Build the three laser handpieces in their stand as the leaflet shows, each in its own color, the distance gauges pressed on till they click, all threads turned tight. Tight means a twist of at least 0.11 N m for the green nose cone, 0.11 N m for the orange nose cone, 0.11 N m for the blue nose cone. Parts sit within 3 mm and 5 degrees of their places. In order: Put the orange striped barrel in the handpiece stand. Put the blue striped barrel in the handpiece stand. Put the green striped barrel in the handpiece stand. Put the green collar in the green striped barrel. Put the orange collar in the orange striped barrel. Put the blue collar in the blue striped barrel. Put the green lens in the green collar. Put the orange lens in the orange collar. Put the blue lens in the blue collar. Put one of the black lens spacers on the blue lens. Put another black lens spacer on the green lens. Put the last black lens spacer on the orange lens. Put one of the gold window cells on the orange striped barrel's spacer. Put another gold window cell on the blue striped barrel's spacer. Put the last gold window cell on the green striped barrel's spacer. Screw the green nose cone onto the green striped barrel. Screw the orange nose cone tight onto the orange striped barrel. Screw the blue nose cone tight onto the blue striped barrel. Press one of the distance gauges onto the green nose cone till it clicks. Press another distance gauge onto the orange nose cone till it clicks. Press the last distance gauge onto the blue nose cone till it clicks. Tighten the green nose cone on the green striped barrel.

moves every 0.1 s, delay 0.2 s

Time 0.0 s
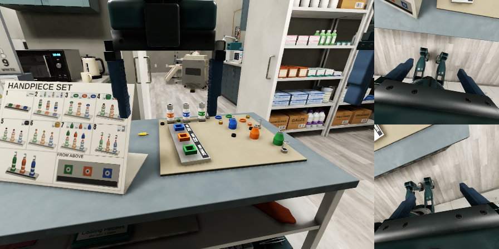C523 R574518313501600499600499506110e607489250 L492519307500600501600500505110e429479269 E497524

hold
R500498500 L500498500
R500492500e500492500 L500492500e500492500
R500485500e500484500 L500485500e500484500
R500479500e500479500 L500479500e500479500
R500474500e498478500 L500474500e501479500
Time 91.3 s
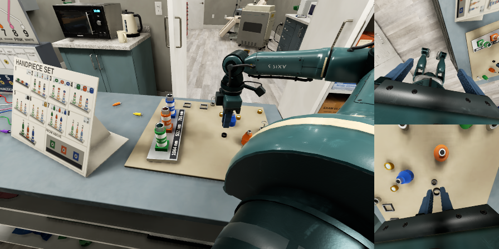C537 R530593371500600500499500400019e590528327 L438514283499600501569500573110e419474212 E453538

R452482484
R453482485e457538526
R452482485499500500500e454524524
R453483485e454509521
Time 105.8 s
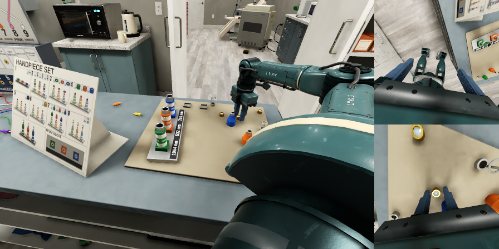C537 R554608402500600500536500407032e583540334 L438514283499600501569500573110e420474212 E453538

hold
hold
hold
hold
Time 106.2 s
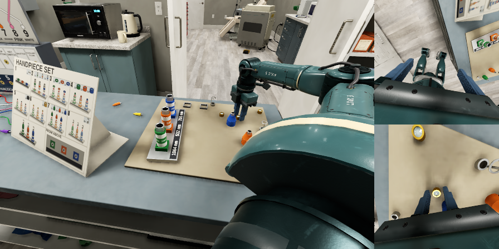C537 R554608402500600500536500407029e583541334 L438514283499600501569500573110e420474212 E453538

hold
R499499500500500500494
R499494500
R499486499
R495474498500499500500
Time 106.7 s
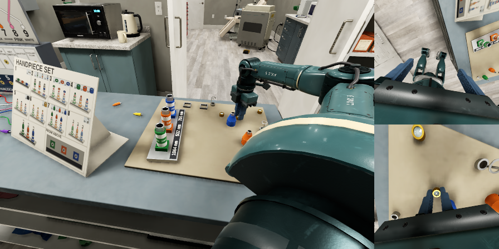C537 R554608402500600500536500407019e583541334 L438514283499600501569500573110e419474212 E453538

R489464496
R478461493500499500500
R468466490
R460475487499499500500
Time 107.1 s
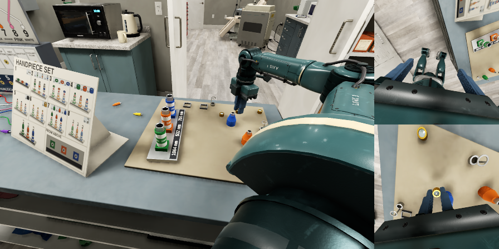C537 R551597401500600500537500407019e584539333 L438514283499600501569500573110e419474212 E453538

R456482486499498500500
R453487485
R451489485500499500500e481502513
R453490485500499500500e480501514
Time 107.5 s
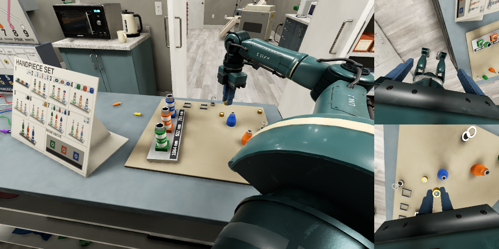C537 R535585396500600500539500408019e580541337 L438514283499600501569500573110e420474212 E453538

R453489485500498501500
R452489485
R452489485499499500500
R452490484499499500500
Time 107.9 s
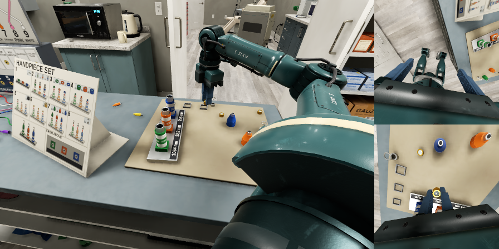C537 R514581389500600500541500409019e571542343 L438514283499600501569500573110e419474212 E453538

R452490485500498500500
R455491486
R460493487
R470496490500499501500e477498505
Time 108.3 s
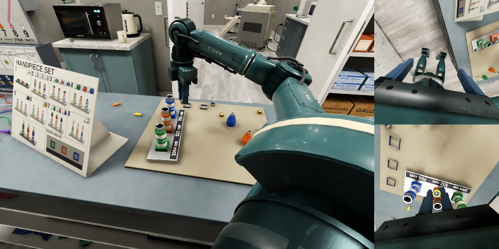C537 R493576383500600500543500409019e556544349 L438514283499600501569500573110e419474212 E453538

R482499494e486497503
R492500498e495498501
hold
hold
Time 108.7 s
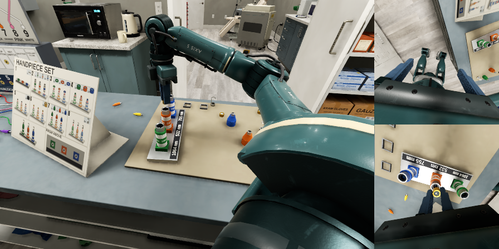C537 R480574379500600500543500410019e546543351 L438514283499600501569500573110e420474212 E453538

R501500500
hold
hold
R501506502
R501512503
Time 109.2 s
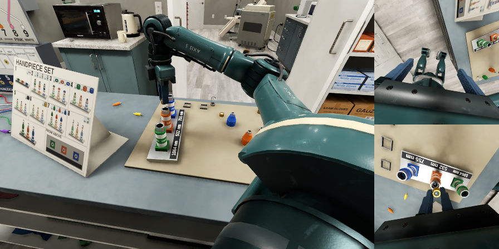C537 R479574378500600500544500410019e545542351 L438514283499600501569500573110e420474212 E453538

R501514503
R501513502
R501511500
R500508500
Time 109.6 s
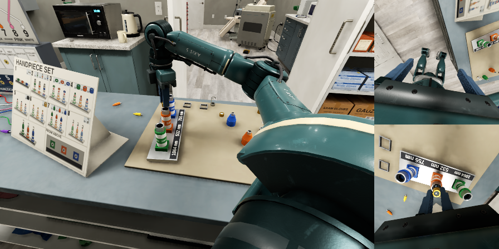C537 R480578379500600500544500410019e546544351 L438514283499600501569500573110e419474212 E453538

R500504500
R500501500
hold
R500500500
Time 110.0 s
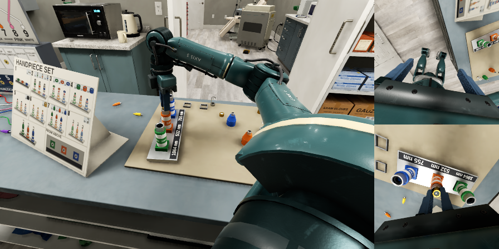C537 R480581380500600500544500410019e547545351 L438514283499600501569500573110e419474212 E453538

R500500500500500500510
hold
hold
hold
R500499500
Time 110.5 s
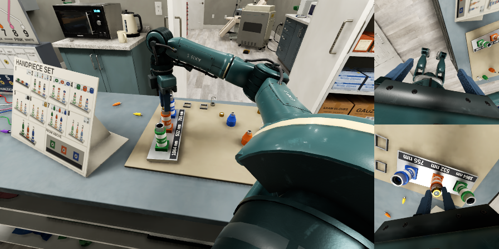C537 R480582380500600500544500410029e547545351 L438514283499600501569500573110e420474212 E453538

R501493500
R504487501
R516489508
R531496516
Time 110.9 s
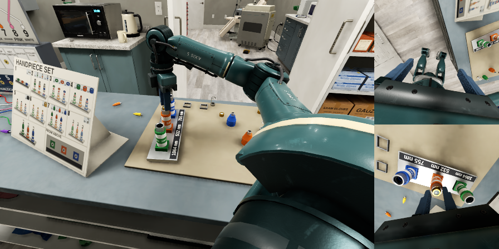C537 R480579380500600500544500410029e547545351 L438514283499600501569500573110e420474212 E453538

R540506521
R544515522
R544519522
R546520523500500499503
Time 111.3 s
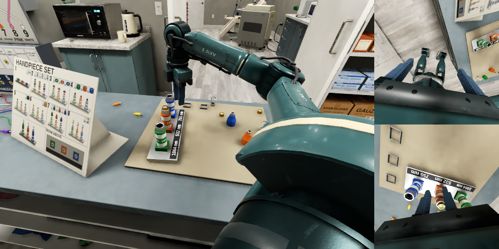C537 R491579385499600500544500410029e554543349 L438514283499600501569500573110e419474212 E453538

R544520523
R545520523
R544520522
R544521522
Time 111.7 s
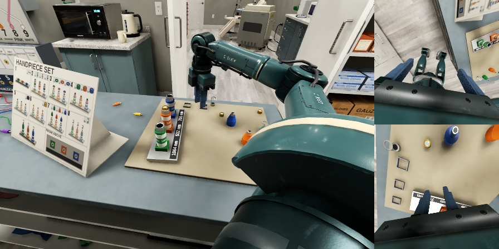C537 R513588396500600499544500410032e565544345 L438514283499600501569500573110e419474212 E453538

R541522521501500500500
R536522519
R524518512
R513514506
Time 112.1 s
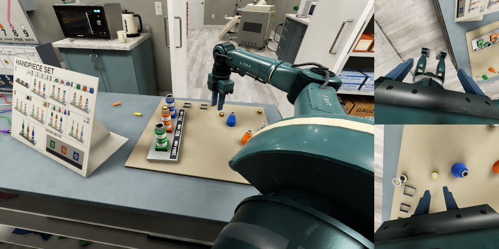C537 R532598406500600500544500410032e571544342 L438514283499600501569500573110e419474212 E453538

R506508502
R501502501
hold
hold
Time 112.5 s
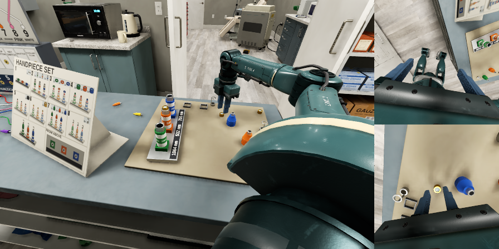C537 R537603408500600500544500410032e572545342 L438514283499600501569500573110e419474212 E453538

R499505499
R499511498
R499513498
R499511499
hold
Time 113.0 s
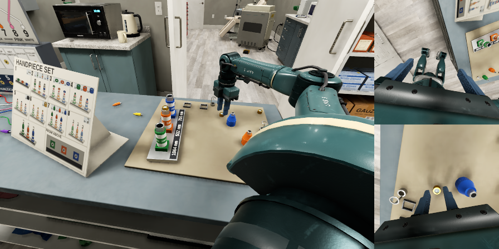C537 R537605408500600500544500410032e572546342 L438514283499600501569500573110e420474212 E453538

R500502500
hold
R500500500500500500482
R500500500
hold
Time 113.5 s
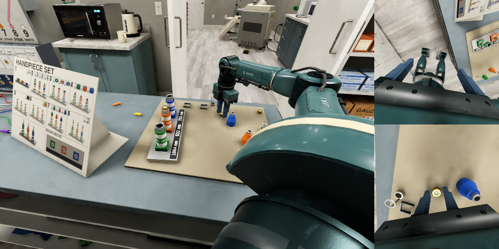C537 R537608408500600500544500410032e572546342 L438514283499600501569500573110e420474212 E453538

hold
hold
R500500500500500500494
R499498500
R497493500
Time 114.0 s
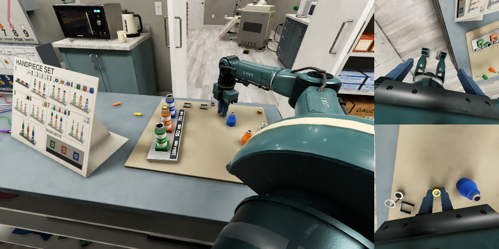C537 R537608408500600500544500410019e572546342 L438514283499600501569500573110e420474212 E453538

R488487499500499500500
R476481497
R466477496500499500500
R461476496
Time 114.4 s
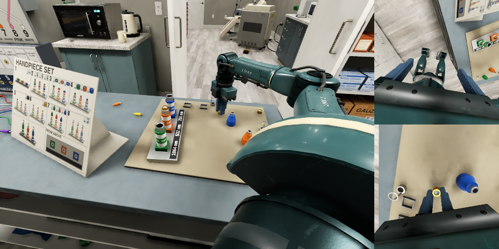C537 R533604407500600500544500410019e571546342 L438514283499600501569500573110e419474212 E453538

R458476496500499500500
R459476496500498500500e474494512
R459476496e473494510
R458474496500499500500
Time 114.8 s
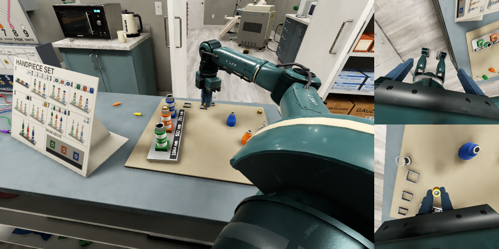C537 R516593406500600500546500411019e563546346 L438514283499600501569500573110e420474212 E453538

R458475496499499500500
R458476496500498500500
R459478495
R462479496500499500500
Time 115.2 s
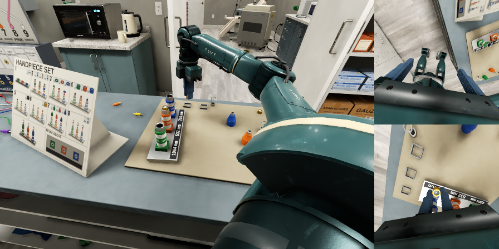C537 R498582404500600500548500412019e550544350 L438514283499600501569500573110e420474212 E453538

R470484497
R479491498
R489497499
R496499500
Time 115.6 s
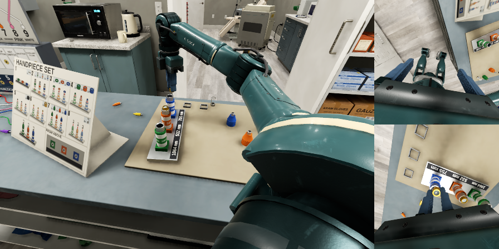C537 R483574403500600500549500413019e536540352 L438514283499600501569500573110e420474212 E453538

R499500500
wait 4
R501500500
hold
hold
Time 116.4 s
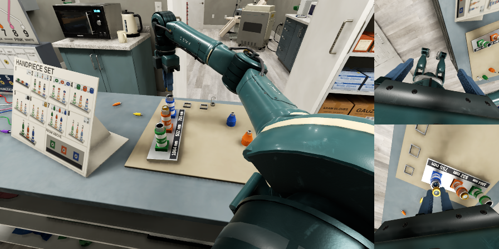C537 R481574402500600500549500413019e533539352 L438514283499600501569500573110e420474212 E453538

hold
R500506501
R501512503
R501514503
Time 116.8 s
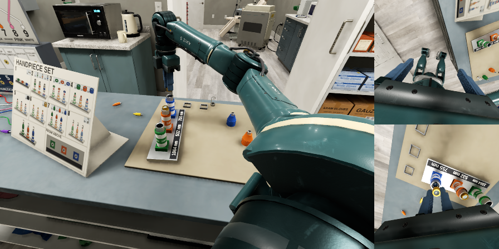C537 R481574402500600500549500413019e533539352 L438514283499600501569500573110e419474212 E453538

R500513501
R500511500
R500508500
hold
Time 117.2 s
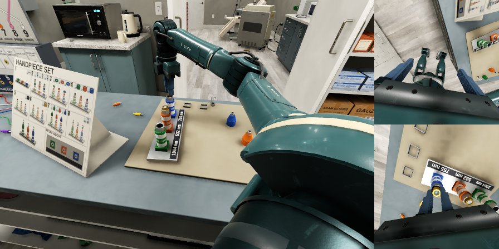C537 R481580403500600500549500413019e534541352 L438514283499600501569500573110e419474212 E453538

R500501500
hold
hold
R500500500500500500510
hold
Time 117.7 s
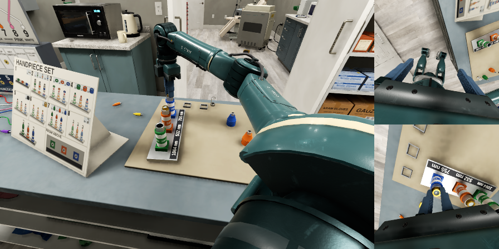C537 R481581403500600500549500413019e534542352 L438514283499600501569500573110e419474212 E453538

hold
hold
R500497500
R501490500
